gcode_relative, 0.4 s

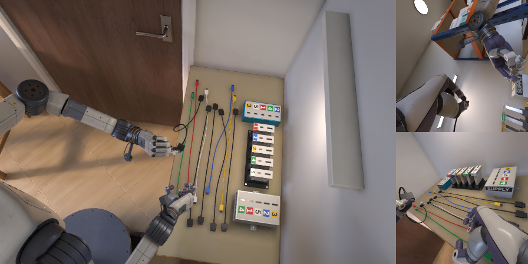R 429 -318 883, 54 60 -59, 63 -75 -18, 23, tips 16 21 107, 17 73 108, 6 43 74, -10 40 66, -22 40 59. L 508 -261 994, 49 -86 -15, 57 44 -70, 0, tips 17 -39 124, 16 -54 126, 7 -45 63, -10 -43 57, -22 -42 51. Base. Camera 207 -480 2000, 37 17 -91, 50 -86 4

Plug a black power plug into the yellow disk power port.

T2 G91 G1 X-17.9 Y4.8 Z79.4 A-11.7 B9.7 C-4.1 S0.0
